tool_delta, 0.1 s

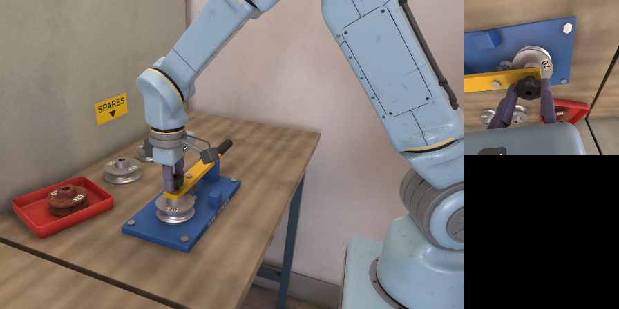R -108 348 600, 0 100 0, -28 0 -96, 37. Base. Camera 446, 2 42 91, 100 -4 0

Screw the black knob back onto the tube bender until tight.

R493497501500500557464 B500500500
